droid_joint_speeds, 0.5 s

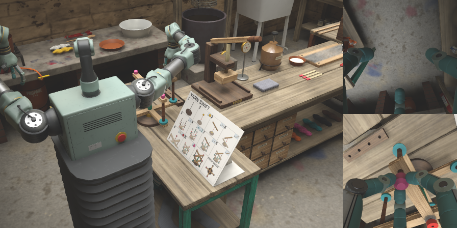R joints 111 71 -111 63 -119 112 14, 456 -625 1033, -1 1 -100, -50 86 1, 16, tips 0 -15 146, 16 9 146, -13 8 146. L joints 122 22 -124 66 -87 102 105, 596 199 1145, 0 1 -100, -24 97 1, 84, tips 0 50 147, 44 -25 147, -43 -25 146. Torso joints 397. Base. Camera -1076 327 1959, 71 -43 -56, -53 -85 -1

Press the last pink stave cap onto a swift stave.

[-0.02, 0.01, 0.01, 0.02, 0.01, -0.02, 0.02, 1.00, 0.002, 0.023, -0.017, -0.029, -0.015, -0.027, 0.027, -0.017, -0.026, 0.00, 0.00, 0.00, 0.00, 0.00, 0.00, 0.00, 0.41, 0.000, 0.000, 0.000, 0.000, 0.000, 0.000, 0.000, 0.000, 0.000, 0.000, 0.000, 0.000, 0.000]
